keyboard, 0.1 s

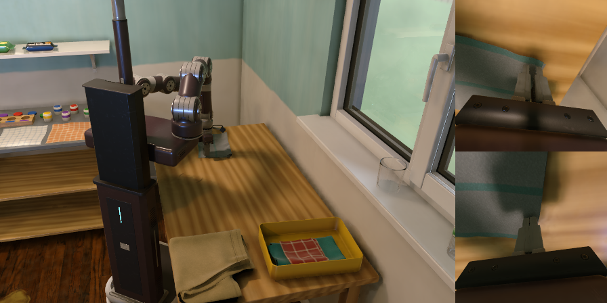R -100 1051 1866, 0 100 0, 34 0 -94, 0. L -142 1050 2105, 6 100 7, -23 -6 97, 9. Base. Camera 1074, 1 49 87, 100 -1 0

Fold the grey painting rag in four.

R> d4 r9 w1 e1 z19 L> d1 r8 s3 z9
